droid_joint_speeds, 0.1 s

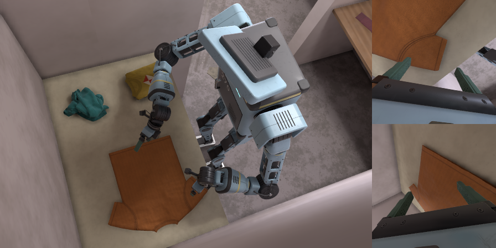R joints 63 16 -77 92 29 -64 -48, 512 38 120, 53 33 -78, -63 -46 -62, 110. L joints 8 33 -10 124 35 -111 -32, 303 312 72, 0 0 -100, -85 -52 0, 110. Torso joints 511. Base. Camera 630 513 1670, -21 -31 -93, -94 33 11

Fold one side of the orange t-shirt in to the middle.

[-0.20, -0.24, 0.21, -0.05, 0.22, -0.82, 0.56, 0.00, 0.01, 0.00, 0.01, 0.02, 0.01, -0.01, 0.00, 0.00, -0.004, 0.000, 0.000, 0.00]
